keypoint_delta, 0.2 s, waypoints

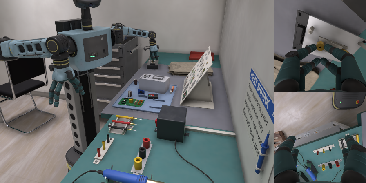R -304 382 792, 0 100 0, 60 0 80, 112, tips 19 -66 131, 19 66 131, -19 66 131, -19 -66 131. L 147 531 1838, 13 99 3, -24 0 97, 15, tips 19 16 131, 19 -16 131, -19 -7 128, -19 7 128. Base. Camera 602, -1 42 91, 100 2 0

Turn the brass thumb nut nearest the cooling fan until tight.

R500500500500500500500500500 L500497500494501506504501500t500502500i500498500m500498500r500502500 B500500500
